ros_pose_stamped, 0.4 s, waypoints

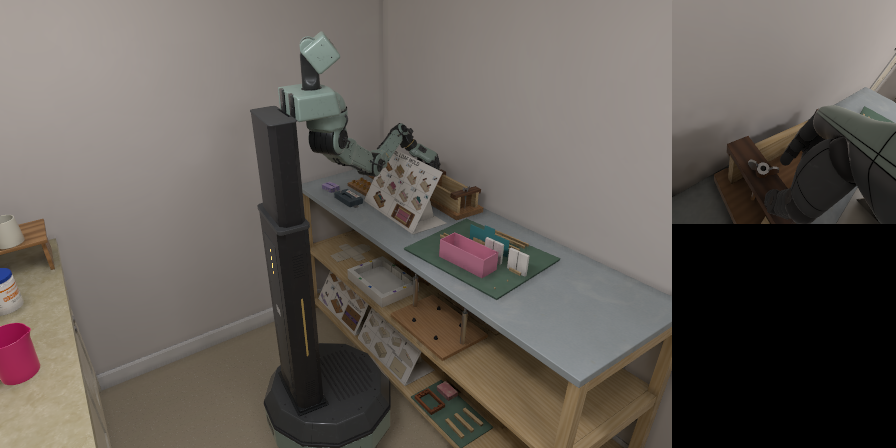R 770 358 144, 27 15 -95, 56 -83 3, 23, tips 19 27 149, 20 86 150, 8 52 89, -13 48 80. Base. Camera -575 -1562 1080, 35 81 -47, 91 -42 -5
pose: {position: {x: 0.7697, y: 0.3577, z: 0.1443}, orientation: {x: -0.944, y: -0.291, z: -0.155, w: 0.033}}
gripper: {position: 0.0231}
thumb: {thumb_x: 0.0193, thumb_y: 0.0267, thumb_z: 0.1486}
index: {index_x: 0.0197, index_y: 0.0855, index_z: 0.1502}
middle: {middle_x: 0.0083, middle_y: 0.0522, middle_z: 0.0891}
ring: {ring_x: -0.0133, ring_y: 0.0480, ring_z: 0.0797}
base: {forward: 0.0000, left: 0.0000, turn_left: 0.000}

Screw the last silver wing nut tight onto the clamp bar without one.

pose: {position: {x: 0.7378, y: 0.3782, z: 0.1451}, orientation: {x: -0.928, y: -0.365, z: -0.075, w: 0.014}}
gripper: {position: 0.0232}
thumb: {thumb_x: 0.0195, thumb_y: 0.0266, thumb_z: 0.1486}
index: {index_x: 0.0200, index_y: 0.0846, index_z: 0.1498}
middle: {middle_x: 0.0082, middle_y: 0.0524, middle_z: 0.0888}
ring: {ring_x: -0.0133, ring_y: 0.0480, ring_z: 0.0798}
base: {forward: -0.0001, left: 0.0000, turn_left: 0.001}
